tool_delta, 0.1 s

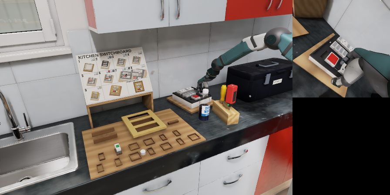R 360 553 1208, 6 99 -11, -48 13 87, 35, tips 15 12 124, 15 80 125, 6 44 74. Base. Camera 652, -2 42 91, 100 6 0

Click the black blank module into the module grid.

R500501516501500500501t500500500i500501500m500500500 B500500500
